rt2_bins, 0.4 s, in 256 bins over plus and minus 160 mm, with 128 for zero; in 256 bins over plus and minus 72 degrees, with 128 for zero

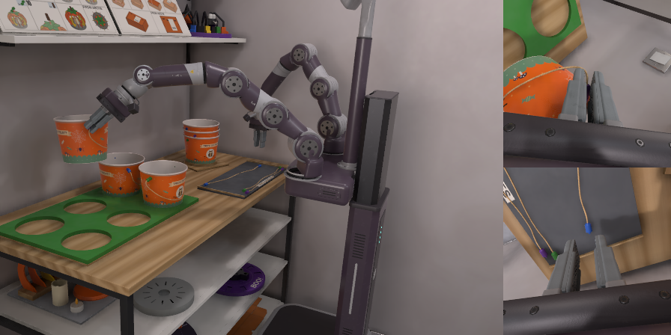R 409 -256 120, 0 0 -100, 97 -22 0, 22. L 623 587 315, 50 55 -67, 35 58 73, 10. Base. Camera -365 1659 628, 37 -88 -29, -91 -40 6

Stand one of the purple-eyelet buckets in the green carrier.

0 128 128 128 128 128 128 196 128 130 68 128 128 128 255 128 128 128
